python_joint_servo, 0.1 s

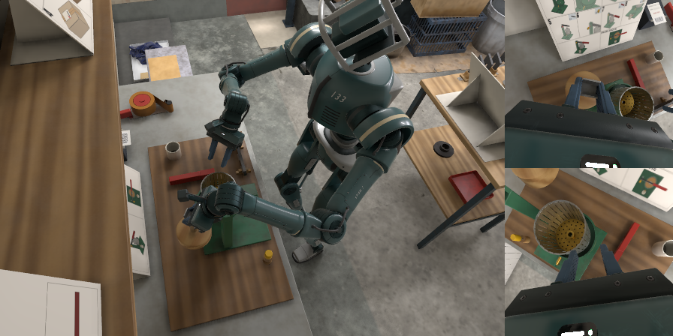R joints 62 18 -56 107 -131 95 36, 493 1 1078, 42 28 -86, 55 -83 0, 42. L joints 71 31 -40 74 -114 88 -12, 645 199 1148, 43 -36 -82, -65 -76 0, 26. Torso joints 473. Base. Camera 691 644 2050, -25 -49 -83, -92 39 5
right.servo_j([1.084, 0.315, -0.978, 1.871, -2.287, 1.665, 0.626])
right.gripper.move(0.042)
left.servo_j([1.238, 0.538, -0.691, 1.289, -1.983, 1.529, -0.205])
left.gripper.move(0.026)
torso.move(0.473)
base.move(0.000, 0.000, 0.000)

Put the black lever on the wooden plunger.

right.servo_j([0.982, 0.478, -0.957, 2.009, -2.196, 1.566, 0.435])
left.servo_j([1.283, 0.472, -0.701, 1.390, -2.079, 1.596, 0.054])
left.gripper.move(0.001)
